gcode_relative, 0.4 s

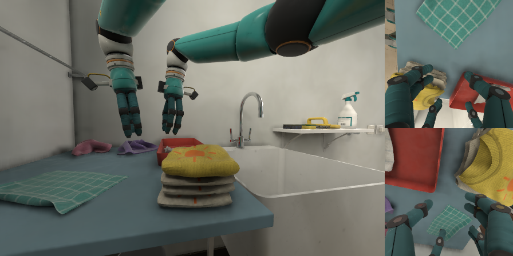R 597 52 142, -2 14 -99, -92 -39 -4, 61, tips 0 -40 146, 12 38 147, -12 38 147. L 542 138 141, 9 -12 -99, 92 39 4, 60, tips 0 39 146, 12 -38 147, -12 -38 147. Base. Head -3 3. Camera 193 -3 159, 100 -5 -5, -5 -100 0

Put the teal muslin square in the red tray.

T2 G91 G1 X-0.5 Y-0.5 Z-0.3 A0.0 B0.0 C0.0 S59.3
M100 (base) 21.5 -36.2 7.8
